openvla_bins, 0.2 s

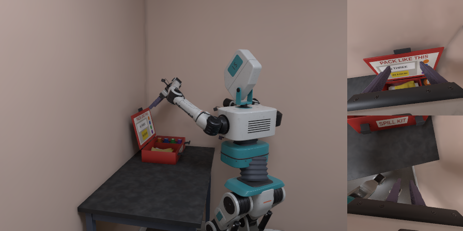R 348 156 1825, -12 93 35, 56 -23 80, 29. L -158 -71 1920, -69 66 29, 22 -19 96, 103. Base. Camera 669, 0 -98 -19

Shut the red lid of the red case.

128 128 128 128 128 128 59 118 124 129 128 128 128 204 128 128 128
